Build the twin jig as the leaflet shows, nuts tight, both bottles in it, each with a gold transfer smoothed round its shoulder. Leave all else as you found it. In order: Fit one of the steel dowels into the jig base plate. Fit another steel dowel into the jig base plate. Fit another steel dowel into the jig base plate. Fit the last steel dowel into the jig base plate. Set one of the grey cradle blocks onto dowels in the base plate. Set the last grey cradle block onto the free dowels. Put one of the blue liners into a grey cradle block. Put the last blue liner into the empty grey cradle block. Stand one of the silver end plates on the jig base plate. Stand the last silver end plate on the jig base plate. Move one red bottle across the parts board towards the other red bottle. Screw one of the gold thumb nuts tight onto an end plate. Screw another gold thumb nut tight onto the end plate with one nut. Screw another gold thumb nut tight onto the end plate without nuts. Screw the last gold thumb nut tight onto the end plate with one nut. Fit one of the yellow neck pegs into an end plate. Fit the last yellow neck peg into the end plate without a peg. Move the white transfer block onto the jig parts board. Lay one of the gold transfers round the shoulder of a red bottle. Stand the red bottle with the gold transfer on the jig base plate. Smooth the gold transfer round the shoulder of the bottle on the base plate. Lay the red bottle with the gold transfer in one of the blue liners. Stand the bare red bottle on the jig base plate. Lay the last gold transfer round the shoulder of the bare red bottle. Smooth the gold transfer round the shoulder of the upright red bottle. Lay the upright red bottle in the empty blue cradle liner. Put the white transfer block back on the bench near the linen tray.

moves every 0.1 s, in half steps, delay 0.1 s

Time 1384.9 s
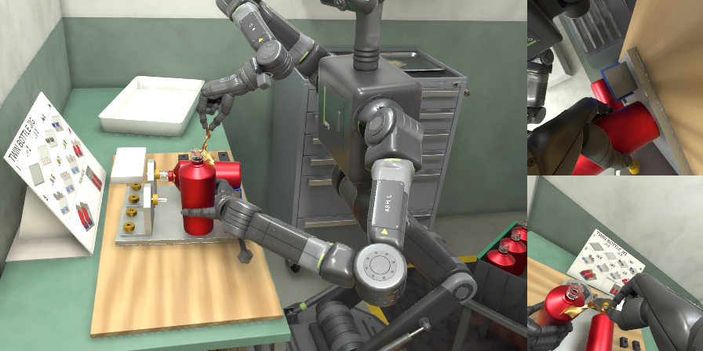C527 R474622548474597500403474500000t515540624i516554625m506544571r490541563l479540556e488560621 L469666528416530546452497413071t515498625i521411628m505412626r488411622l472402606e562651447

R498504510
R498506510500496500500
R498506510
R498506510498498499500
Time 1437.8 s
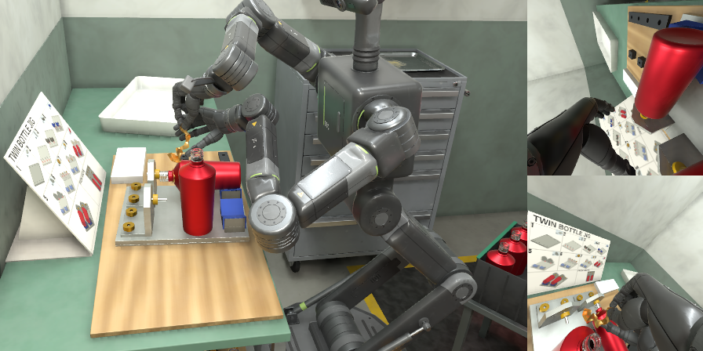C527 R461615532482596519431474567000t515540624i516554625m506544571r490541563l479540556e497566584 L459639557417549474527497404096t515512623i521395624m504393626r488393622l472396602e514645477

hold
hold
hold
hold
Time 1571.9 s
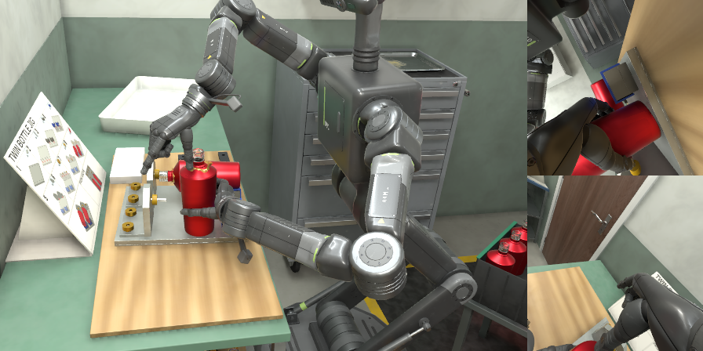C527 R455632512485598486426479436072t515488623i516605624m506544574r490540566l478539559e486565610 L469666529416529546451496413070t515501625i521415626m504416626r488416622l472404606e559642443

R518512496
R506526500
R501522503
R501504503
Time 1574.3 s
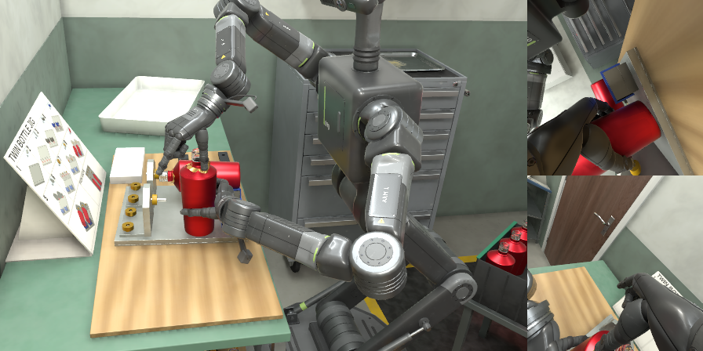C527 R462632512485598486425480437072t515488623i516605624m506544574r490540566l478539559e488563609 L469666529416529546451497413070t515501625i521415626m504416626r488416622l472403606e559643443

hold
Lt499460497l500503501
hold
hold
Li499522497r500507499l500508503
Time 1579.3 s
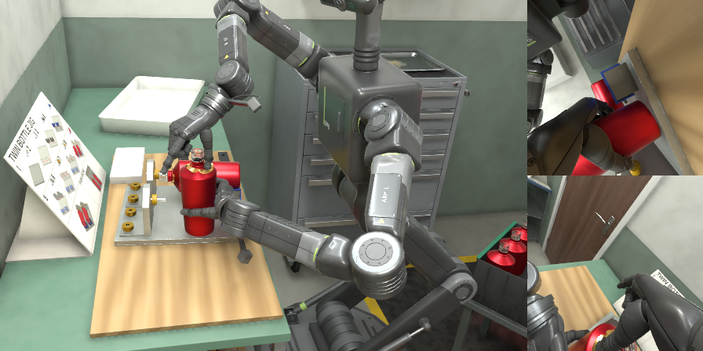C527 R465634514485598486425480437071t514489623i516605624m506544574r490540566l478539559e487563611 L469666529416529546451496413070t515501625i520416626m504417626r488416622l472409608e559643442

R505504508
R502510505
hold
R501500503
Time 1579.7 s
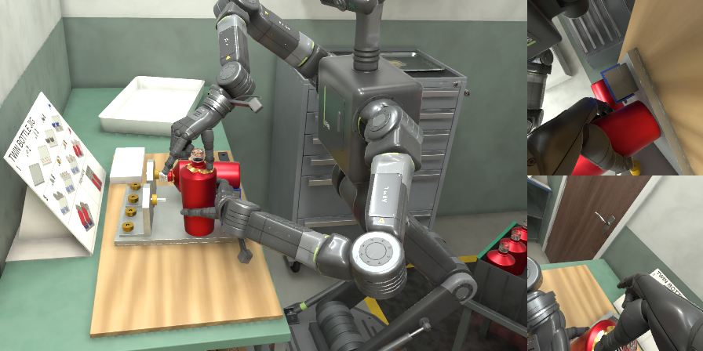C527 R465635515485598486425480437072t516487623i516605624m506544574r490540566l478539559e487564612 L469666529416529546451496413070t515501625i520416626m504417626r488416622l472409608e559643442

R501494503t499500500e505492498
R502490505 Li501522498l500502501
R503488510t499500500
R504494512
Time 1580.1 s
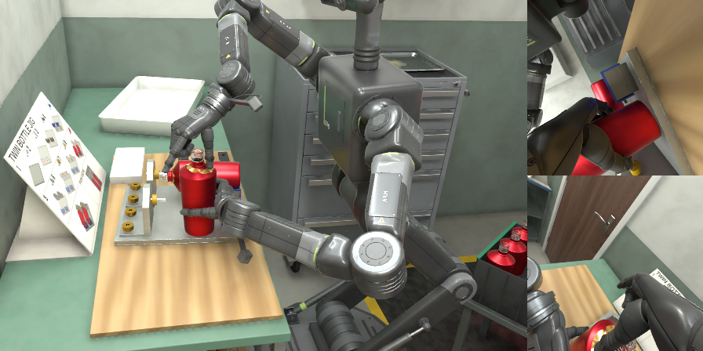C527 R466634516485598486425480437072t515487623i516605624m506544574r490540566l478539559e488562612 L469666529416529546451496413070t515501625i521416626m504417626r488417622l472407608e559642443

R503504510 Li500521497m500511498l500498499
R502510505
R501508503
R501500503 Lt497460497r500506499l499506502
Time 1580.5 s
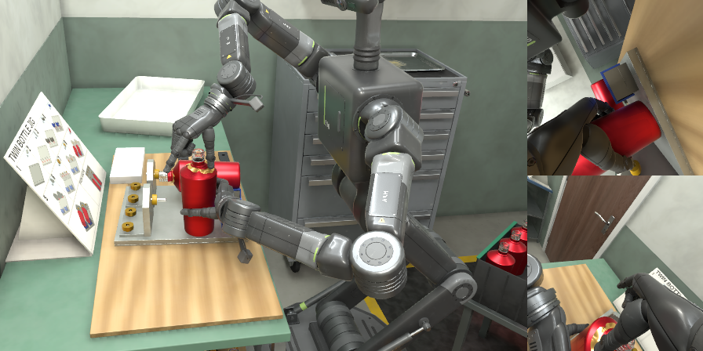C527 R466635516485598486425480437073t516487623i516605624m506544574r490540566l478539559e487563613 L469666529416529546451497413070t515501625i522416626m504416626r488416622l473404607e559643443

R501494503
R501490504
R502488511
R503494514
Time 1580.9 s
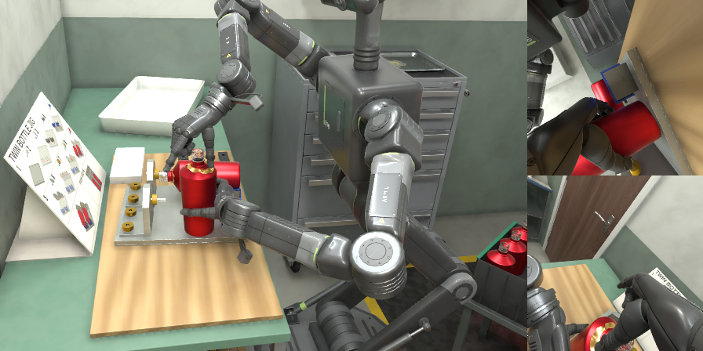C527 R466634517485598486425480437072t515487623i516605624m506544574r490540566l478539559e487562614 L469666529416529546451497413070t514501625i522416626m504416626r488416622l472408608e559643443

R503504510
R501510504
R501508503
hold
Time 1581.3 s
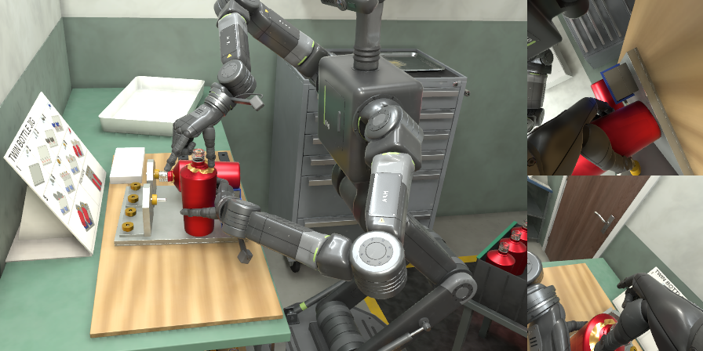C527 R466635518485598486425480437073t515487623i516605624m506544574r490540566l478539559e487563614 L469667529416529546451497413070t515501625i521416626m504416626r488416622l472408608e559643443

hold
hold
Rt499502501
hold
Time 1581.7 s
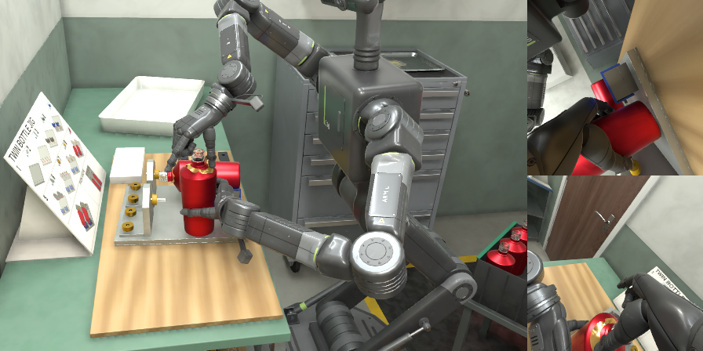C527 R466635518485598487425480437074t516486622i516605624m506544574r490540566l478539559e487563614 L469666529416529546451497413070t514501625i522416626m504416626r488416622l472408608e559643443

Rt499503501 Lt499460497i499522497r500507500l500503501
hold
Rt499504501
hold
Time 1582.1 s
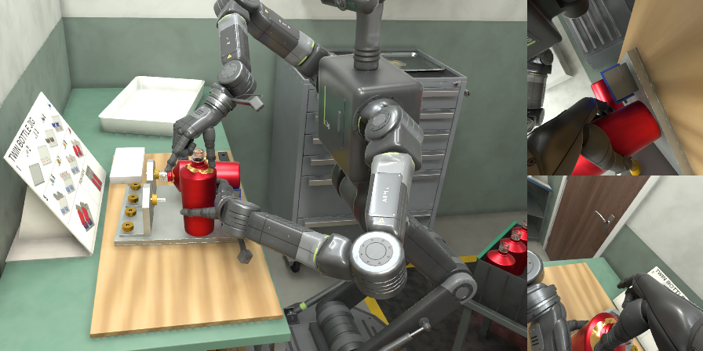C527 R466635518485598487425480437073t516487623i516605624m506544574r490540566l478539559e487563614 L469666529416529546451497413070t515501625i521416626m504416626r487416622l472409608e559643443

hold
hold
Rt499504501
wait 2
Rt499505501
hold
Lm501512498l501501500
Rt498505501
hold
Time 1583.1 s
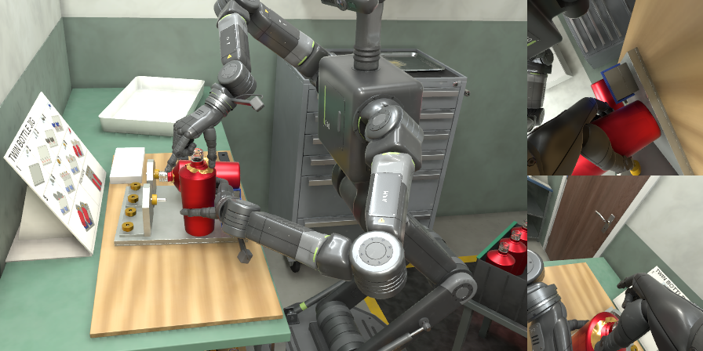C527 R466635518485598487425480437072t516488623i516605624m506544574r490540566l478539559e487563614 L469666529416529546451497413070t515501625i521416626m504416626r487416622l472409608e559643443

L501498503498500499500
hold
hold
hold
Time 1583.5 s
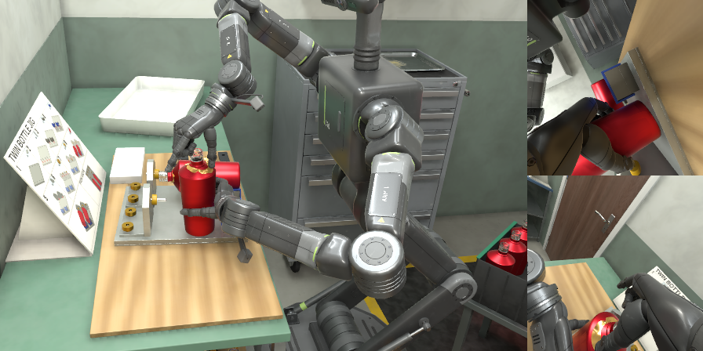C527 R466635518485598487425480437071t515489623i516605624m506544574r490540566l478539559e487563614 L469666529416529546451497413070t515501625i521416626m504416626r487416622l473409608e559642443

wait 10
Rt499504500
hold
hold
hold
hold
hold
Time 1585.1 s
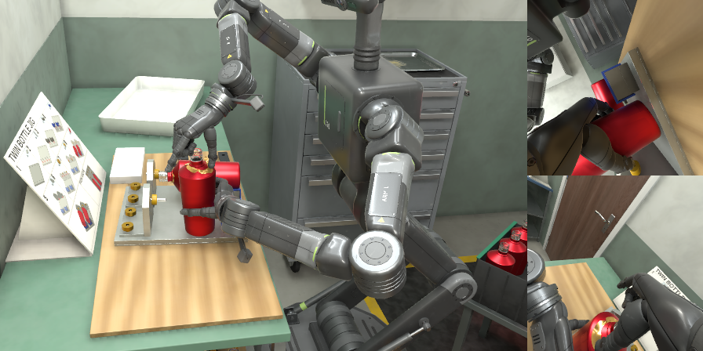C527 R466635518485598487425480437070t516490622i516605624m506544574r490540566l478539559e487563614 L469666529416529546451497413070t515501625i521416626m504416626r487416622l472410608e559642443

Lm500512498r501507499l499501500
hold
hold
Rt497502501
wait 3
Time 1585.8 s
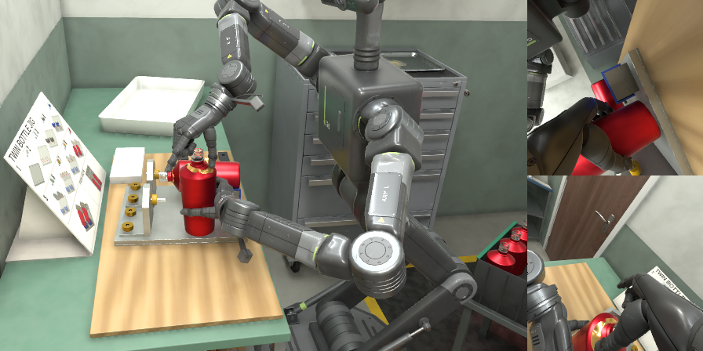C527 R466635518485598487425480437071t516489623i516605624m506544574r490540566l478539559e487563614 L469666529416529546451497413070t515501625i521416626m504416626r488416622l472410608e559642443

Rt497504500
hold
hold
hold
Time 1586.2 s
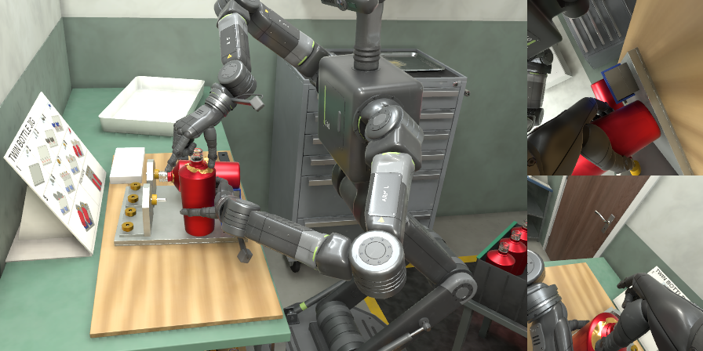C527 R466635518485598487425480437069t515490623i516605624m506544574r490540566l478539559e487563614 L469666529416529546451497413070t515501625i521416626m504416626r488416622l472410608e559642443

R499494504
R499490504
R499490508
R500492511
R501500509t501498500e503496503
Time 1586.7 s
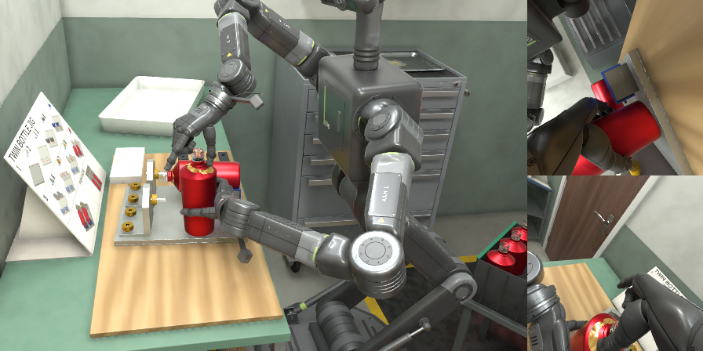C527 R466634519485598486425480437067t514492623i516605624m506544574r490540566l478539559e487562616 L469666529416529546451497413070t515501625i521416626m504416626r488416622l472410608e559642443

R502510505t501496500
hold
Rt501497500
R501500503
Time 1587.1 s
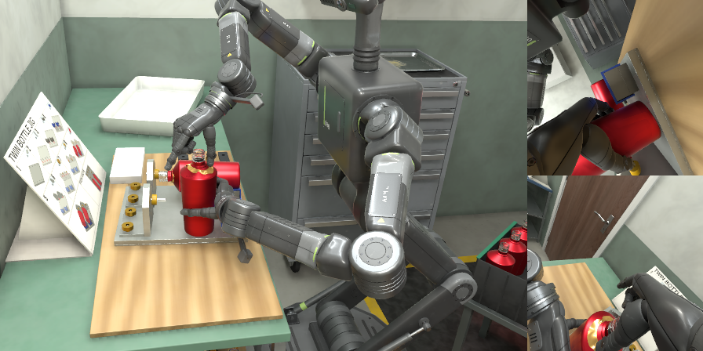C527 R466635519485598486425480437071t515489623i516605624m506544574r490540566l478539559e487562615 L469667529416529546451496413070t515501625i521416626m504416626r488416622l472409608e559642442

R501494503
R500490506
R498490510t500501500
R500500511
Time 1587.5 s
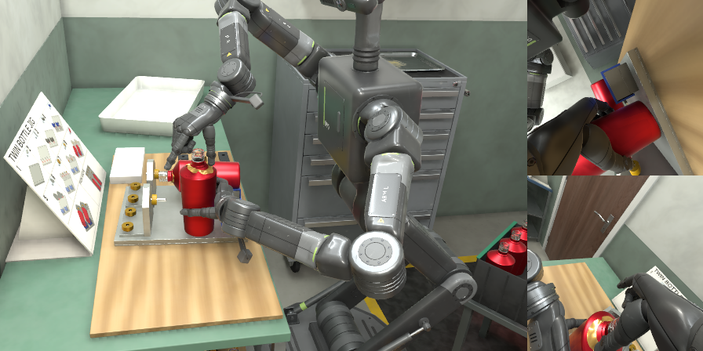C527 R466634520485598486425480437073t515487623i516605624m506544574r490540566l478539559e487562617 L469667529416529546451497413070t515501625i521416626m504416626r488416622l472409608e559642442

R502510507
R501510503
hold
hold
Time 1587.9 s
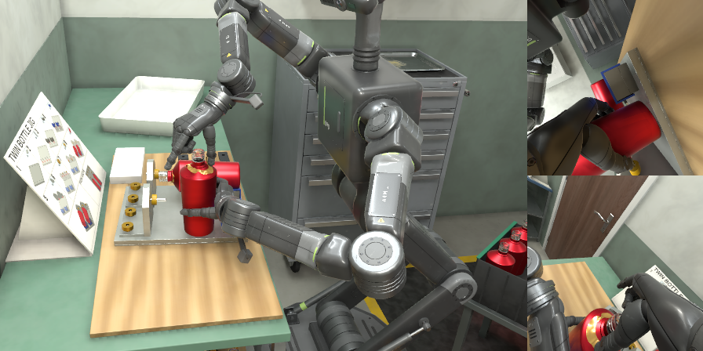C527 R466635521485598486425480437073t515487622i516605624m506544574r490540566l478539559e487562617 L469667529416529546451497413070t515501625i521416626m504416626r488416622l472409608e559642442

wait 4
Rt499502500
hold
Rt500503500
R499496502t500504501
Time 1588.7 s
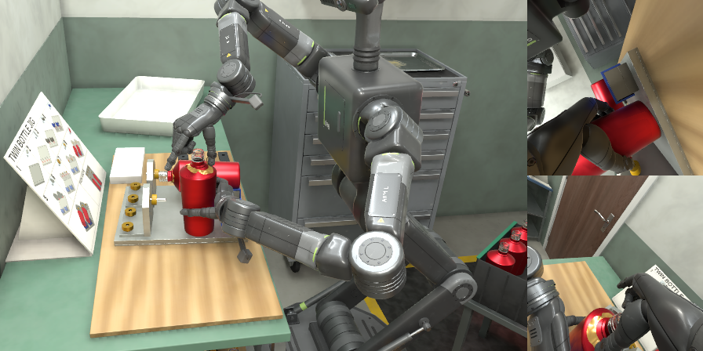C527 R466635521485598487425480437073t515487622i516605624m506544574r490540566l478539559e487563617 L469666529416529546451497413070t515501625i521416626m504416626r488416622l472410608e559643443

R500490500t500505501
R501486496 Lt499460497l501501500
R505488493
R505490491t500499501
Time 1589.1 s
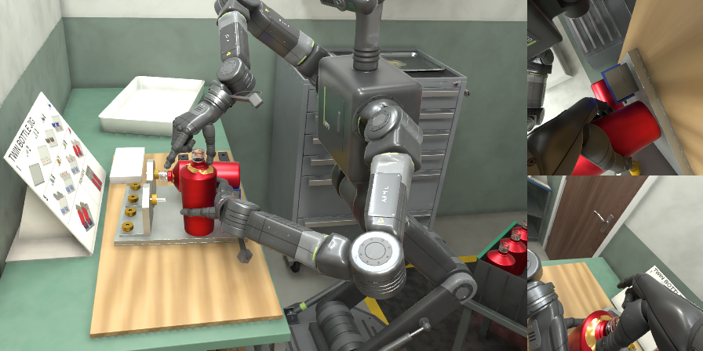C527 R466634520485598486425480437068t515492623i516605624m506544574r490540566l478539559e487562616 L469666529416529546451497413070t515501625i521416626m504416626r488416622l473410608e559642442

R505490487t500496500
R501492485e507494481
R499496485
R498498487
